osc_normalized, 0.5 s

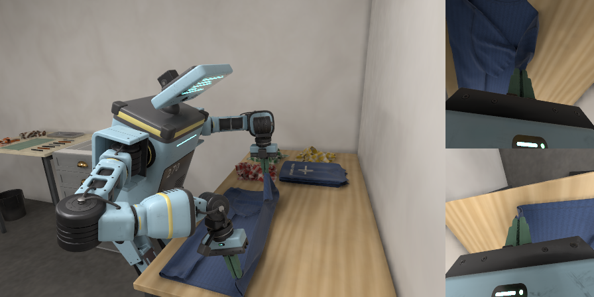R 453 -343 893, 29 0 -96, -96 -1 -29, 3. L 436 169 996, 7 0 -100, 100 1 7, 3. Base. Camera 654 -949 1448, -33 90 -29, 94 33 -5

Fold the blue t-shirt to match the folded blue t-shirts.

[-0.125, -0.001, -0.088, 0.001, -0.101, 0.000, 0.98, -0.373, 0.000, -0.197, 0.000, -0.019, 0.001, 0.98, 0.000, 0.000, 0.000]
